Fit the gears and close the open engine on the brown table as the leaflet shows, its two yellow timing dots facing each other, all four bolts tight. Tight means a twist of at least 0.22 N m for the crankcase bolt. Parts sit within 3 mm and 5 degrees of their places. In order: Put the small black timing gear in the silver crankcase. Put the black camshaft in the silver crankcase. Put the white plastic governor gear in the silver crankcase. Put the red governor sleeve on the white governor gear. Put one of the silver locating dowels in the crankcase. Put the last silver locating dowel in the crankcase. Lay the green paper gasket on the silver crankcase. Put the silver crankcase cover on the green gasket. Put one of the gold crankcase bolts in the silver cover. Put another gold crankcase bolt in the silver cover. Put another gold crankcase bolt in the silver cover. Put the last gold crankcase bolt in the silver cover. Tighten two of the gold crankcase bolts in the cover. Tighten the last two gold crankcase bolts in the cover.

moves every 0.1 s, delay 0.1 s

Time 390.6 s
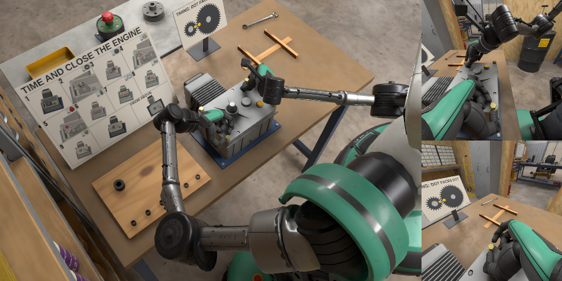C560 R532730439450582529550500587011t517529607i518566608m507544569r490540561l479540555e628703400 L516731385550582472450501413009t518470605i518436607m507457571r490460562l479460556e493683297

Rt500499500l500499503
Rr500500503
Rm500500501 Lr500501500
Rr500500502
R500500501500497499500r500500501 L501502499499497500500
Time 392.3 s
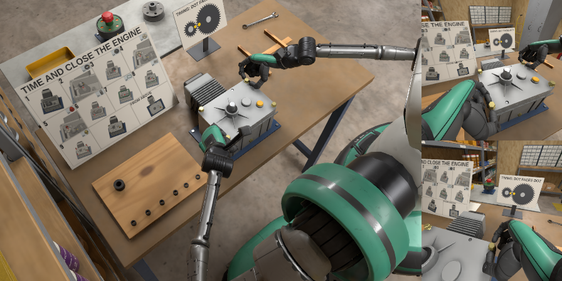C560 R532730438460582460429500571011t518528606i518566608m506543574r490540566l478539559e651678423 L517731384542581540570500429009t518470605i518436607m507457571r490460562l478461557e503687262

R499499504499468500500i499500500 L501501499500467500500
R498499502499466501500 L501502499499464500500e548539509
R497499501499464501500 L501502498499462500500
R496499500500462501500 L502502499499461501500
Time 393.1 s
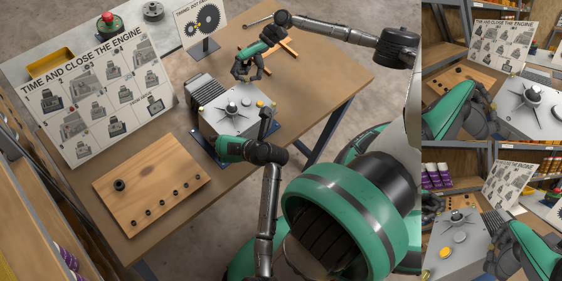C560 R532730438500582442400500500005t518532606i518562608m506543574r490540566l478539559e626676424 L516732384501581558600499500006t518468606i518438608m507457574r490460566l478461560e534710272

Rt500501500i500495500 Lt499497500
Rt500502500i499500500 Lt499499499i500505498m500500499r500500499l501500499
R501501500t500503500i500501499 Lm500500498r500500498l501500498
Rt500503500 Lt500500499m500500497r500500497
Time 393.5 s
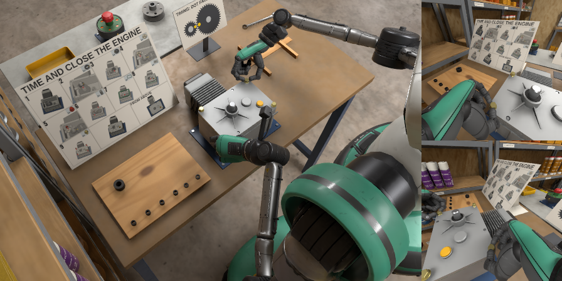C560 R532730438500582443400500500003t518534606i518561608m506543574r490540566l478539559e626676424 L517732384501581558600499500003t518466606i518439607m507457574r490460566l479461559e535710272

Rt500503500 Lt500498499i501505499l500500498
Rt500502498i501495498m500500499 L501500500t500497499m500500498r500499498
Rt501509494i502488494m500500497r500500497l501501498 Lt500496498i501506498m500500498l500500498
Rt501514491i503483491 Lt500495498i501507497r500499498
R501500501500504500500t501511493i502487493m500500497r500500497l501501497 L501501500500504500500t501494498m500500498l500499499e491497497
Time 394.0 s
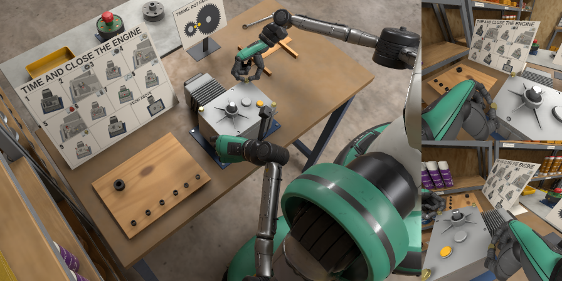C560 R532730438500582443400500500001t518536606i518561608m506544573r490540565l479539559e626676424 L516732384500581558600499500003t518466605i518440607m507457571r490459563l479461557e535710272

R502501501500517500500t500507496i501492496m500500497r500500497 L500501501500517500500i501508497l500499499
R503501501501530500500m500500497l500500498 L499501501500530500500t501493497i502509496
R504501500501537500500t500510495i502491495m500500497r500500497l500500498 L499501502500537500500m500500499r499500499
R504501500500538500500t501511494i502489494m500500497l500500498 L499501502500537500500t500492497i502510496l500500499e448463483
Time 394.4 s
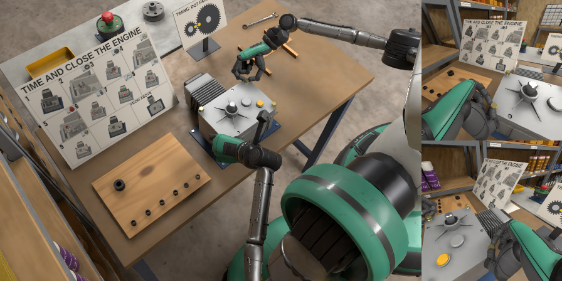C560 R532730438489582444402501521001t518535606i518560607m506544569r490540561l479540556e635678425 L516732384512582557598500479002t518466605i518440607m507457569r490459561l478460555e526705267

R504501499499535501500t501513493i503487493m500500497r500500497l500501498 L500501503500535500500i501510495r500500499
R504501499499532501500t501515491i503485491m500500497l500501498e525501495 L501502503500533500500t501492497i502511495m500499499
R503501498500531501500t501517490i502484490r499501498l500501498 L502502503499533500500r500499499
R502501497500532500500i500484489m500501498 L502502503499533499500t501491496m500500499l501500499
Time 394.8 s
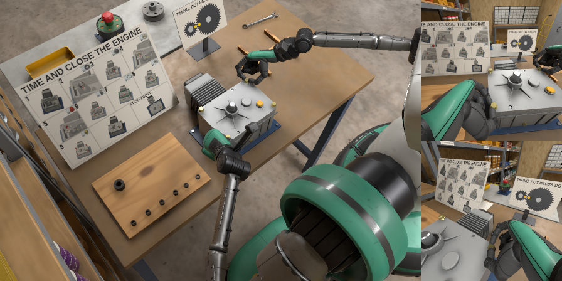C560 R532730438461582458427500568000t518536606i521559608m506544565r491540558l479541552e651677423 L516732384539582542573500431001t518464605i519441607m507456567r490459560l478460554e502687262

R502502498500533500500r500501499l500501499 L503502503500533499500i501511495
R502502498500534500500r500501499 L503502503500533500500
R502502498500535500500 L502503503500534500500t501489495i501513494m500500499r500500499
R502502498500536500500 L502503503499536500500
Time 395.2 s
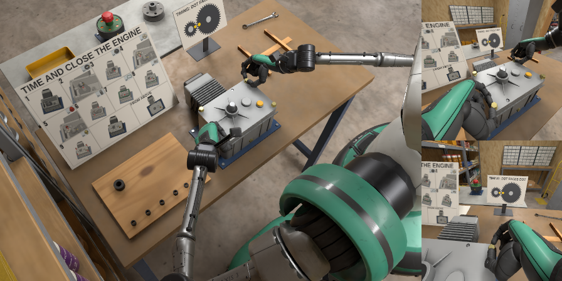C560 R531730438448582477459500591001t518536606i518560608m506545563r490542557l478542551e652685418 L516731384553582523540500409001t518465605i519441607m507456567r490458560l479460554e493678267

R502502498500537500500t502517489r500501499 L503503503500538500500t501488494m500499499r500500499l500499499
R501501498501538500500e466525478 L503503503500539500500t501487493i502513493r500500499
R501501498501538500500 L504502502500538500500
R500501498500538500500 L505502502500538500500t502485492i501516491m500500499r500499499l500500499
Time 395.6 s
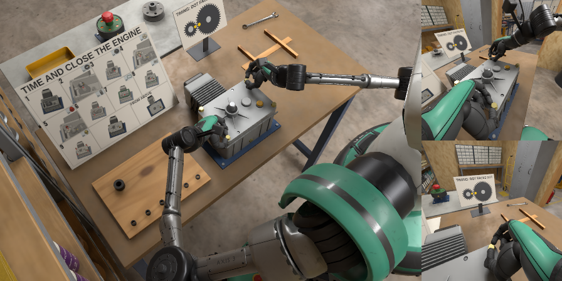C560 R532730439443582509515500599001t519536606i518559607m506545563r490543556l478542551e639699407 L515731385557582491485500401001t518464605i523441608m507455566r490458558l478459553e491681286

R500501498500533500500t501511494i502490495e458511482 L506501501500534500500t501492496i496511493r500499501
R500501499500520500500t500502499i500498499 L505502500499521500500t501500499i498503498m500500501r500500501l500500501
Rt500499500i500501500 L503502499499508500500t501501500i501500500m500500501r500500501l500500501
Rt500498500i500502500 L503502498t501502500i501498500
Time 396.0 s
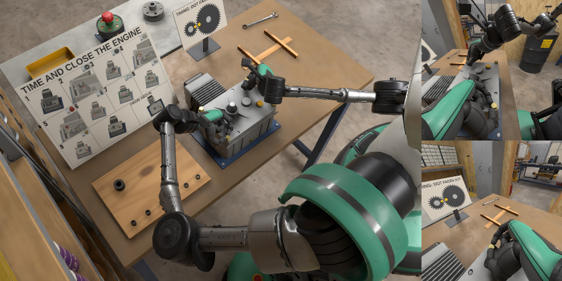C560 R532730439450582528549500587001t519536606i518559607m506545563r490543556l478542551e628701402 L516731385550582472451500413001t517464606i520441608m507455565r490458557l478459552e492682297

Rt500497501i500503500 Lt501503500i501497500
Rt500497501i500503500 Lt501504500i501497500
Rt499495501i499504500m500499503r500499502l500499502 Lt500505500i500495500m500501502r500501502l500500502
Rm500499507r500499504 Lt499504501i498496500m500501505l501501504
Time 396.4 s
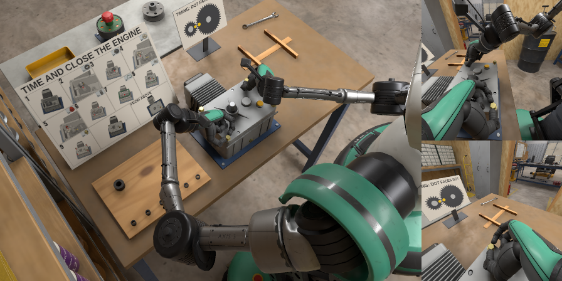C560 R532730439450582529550500587007t519532607i518563607m506545563r490543556l478542551e628701402 L516731385550582472451500413007t518468605i522438608m507455566r490458558l478459553e492682297

Rt499497499m500499507r500497505l501498505 Lm499500506r500503505l500501504
Rm500500506r500499506l500499504 Li498499500m499500505r500502506l500500505
R500500501500495500500m500500504l500500503 L501503499499495500500i498500500m500500503r499501505l500501504
R501500502500481500500m500500503r500501503l500500502 L501503498499482500500i498500500m500500502r499499506l500501505
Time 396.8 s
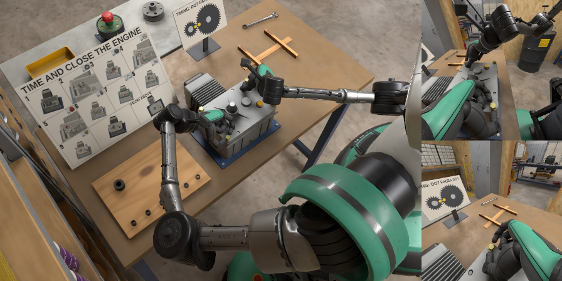C560 R532730439450582529550500587011t518528606i517565607m506543571r490540562l478540556e628701402 L516731385550582472451500413011t517471606i520434608m506456572r491461563l479460557e492682297

R502500502500469500500r500500502 L500504497499469500500r499498505l500501504
R502499502500463500500r500500502l500500501e545483522 L500504495499463499500r500498504l500501503
R501500501499462500500l500500501 L500504495499462499500r500499502l501500500
R500500502499462500500 L499504495498462499500r500499502
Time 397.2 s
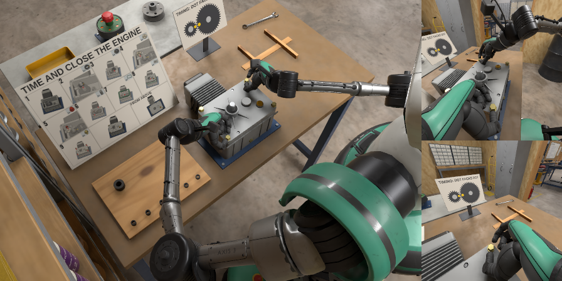C560 R532730439444582510517500599011t518528606i517566608m506543574r490540565l478540558e640698407 L517731385556583491483501401011t517471606i518434608m506456574r489460570l478461563e492681283

R499500502499462500500 L500504495498462498500l501500498
R500500503499463501500l501499501e522469523 L501503496499464498500r501500499l500500498e509499470
R500500502499465501500 L503503496500466499500t500501501r501500497e518514474
R501500503499467501500 L504503497500467500500i499499501l500500499e529529478
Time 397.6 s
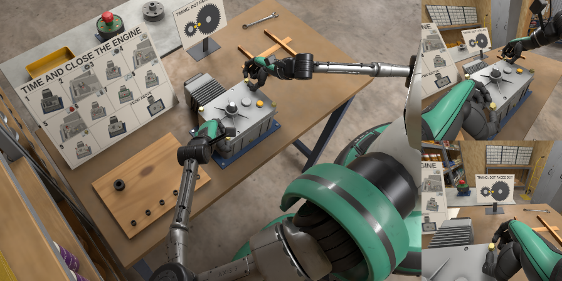C560 R532730438447582480465500594011t518528606i517565607m506543574r490541566l478540559e651688416 L516731384554582519534500406010t517471606i518435607m506456574r490459571l479461561e493677269

R500500503499467500500 L503503498500466500500r500500498e536537483
R500500504500468500500t499500501i500501501 L501502498500466500500r500500498
R499499504500469500500 L500502498499467500500i499500501
R498500503500468500500 L500502499499466500500r500501498
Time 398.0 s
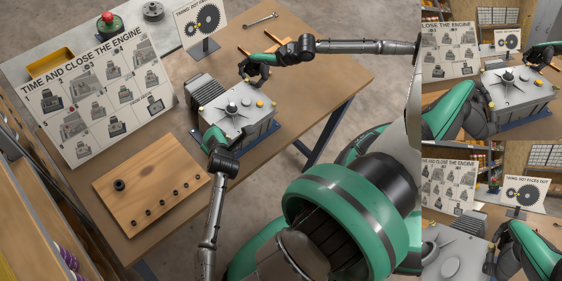C560 R532730438463582457424500565011t518528606i518566608m506543574r490541566l479539559e649675425 L517731384538581544575500434011t517472607i518435607m506456574r490459567l479461560e509693262

R497500502499465500500t499500500 L501502499499464500500
R497500501499463501500 L502502499500462500500i499499502
R496499500499462501500i500499500m500500501 L502502499500461500500e556532525
R497499499500468501500t500505500i501495500 L502502499500467500500t500495500i500504501
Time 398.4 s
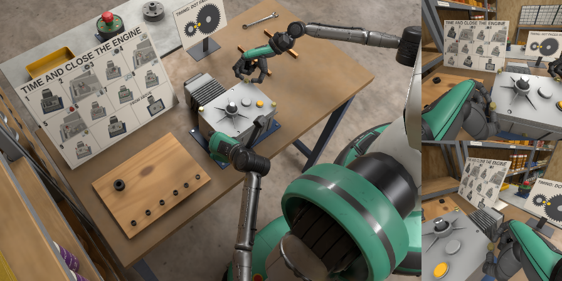C560 R532730438488582444402500522011t517529607i518566608m506543574r490541566l479539559e633677425 L517732384514581557597500477011t517472607i517435608m506456574r490460566l479461560e531708268

R498499499500482501500i500499500 L501502499499481500500i501505500
L500501500t500497500i501506500
Lt500498498i500503498
Lt500497498i500504498m500500499r500500499l500499498
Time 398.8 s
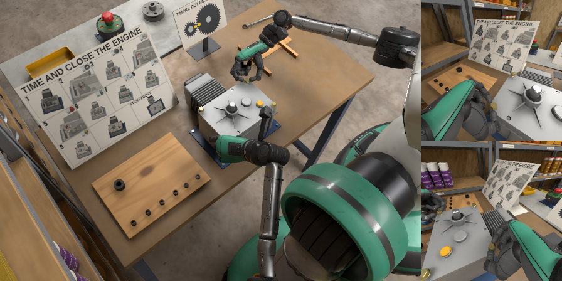C560 R532730438500582442400499500006t517533607i518564608m506543575r490541566l479539559e626676425 L517732384500582558600500500008t517470607i518437609m506456574r490460566l479461560e537710272

Rt500501500 Lt501497498i501504498m500500498r500500498
R500500501t500502500 Lm500500498
Rt500503500 Lm500500498r500499498l500500499
Lt500498500i500503500
